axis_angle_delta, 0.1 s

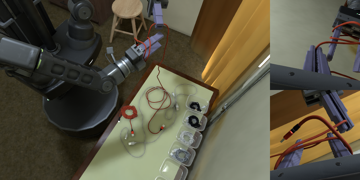R 530 121 508, 34 93 14, 11 -19 98, 59. L 522 125 583, 56 -83 -2, -9 -3 -100, 3. Camera 719 -361 1045, -25 41 -87, 86 52 0

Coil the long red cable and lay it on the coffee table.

right position: 0.0 0.0 0.0; gripper: 6.0
left position: 2.9 -2.6 0.5; rotation: 0.01 0.95 -0.30 5.0; gripper: 0.0
